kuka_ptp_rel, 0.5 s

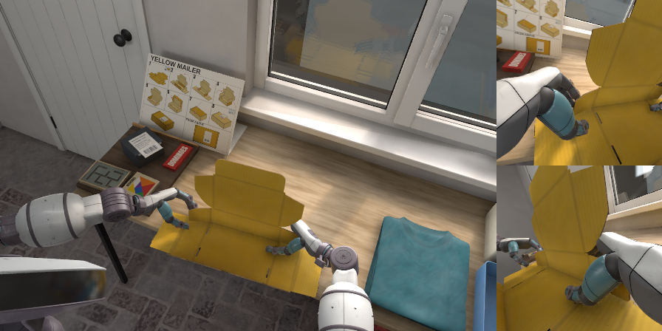R joints 59 35 -33 76 119 -58 -31, 753 -129 783, -27 79 -55, 80 50 32, 47, tips 31 25 153, 30 94 154, 6 92 155. L joints 54 56 -46 114 43 -35 73, 690 146 803, 8 -69 -72, -99 -11 -1, 43, tips 22 -30 152, 30 -92 154, 6 -94 154. Torso joints 421. Base. Camera 101 -324 1895, 61 27 -75, 43 -90 3

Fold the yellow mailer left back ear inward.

R: PTP_REL {A1 0.07, A2 0.01, A3 -0.04, A4 0.06, A5 -0.06, A6 0.05, A7 0.10}
R: GRIP(50.0)
R: SET_middle({middle_x 0.0, middle_y -0.9, middle_z 0.0})
L: PTP_REL {A1 -3.76, A2 -4.23, A3 2.39, A4 5.75, A5 -12.50, A6 -7.57, A7 10.14}
L: GRIP(56.7)
L: SET_index({index_x 0.0, index_y -2.1, index_z -0.4})
